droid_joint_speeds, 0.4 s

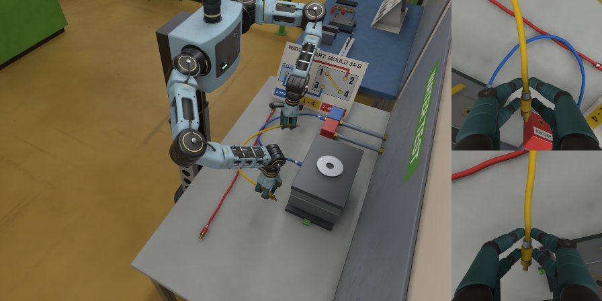R joints 64 59 -93 101 72 -69 -29, 426 -272 933, -3 0 -100, 26 97 0, 5, tips 19 -9 132, 19 12 131, -19 14 130, -19 -15 130. L joints 92 23 -117 107 85 -64 24, 380 47 995, -3 0 -100, -49 87 1, 5, tips 19 9 132, 19 -11 131, -19 -15 131, -19 13 130. Torso joints 864. Base. Camera 610 -926 1981, -31 56 -77, 88 47 -1

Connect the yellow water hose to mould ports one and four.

[-0.05, -0.33, -0.05, 0.00, -0.13, -0.05, -0.10, 1.00, 0.000, 0.000, 0.000, 0.000, 0.000, 0.000, 0.000, 0.000, 0.000, 0.000, 0.000, 0.000, -0.14, -0.41, 0.12, -0.50, 0.12, -0.08, -0.81, 1.00, 0.000, 0.000, 0.000, 0.000, 0.000, 0.000, 0.000, 0.000, 0.000, 0.000, 0.000, 0.000, 0.000, 0.000, 0.000, 0.000]
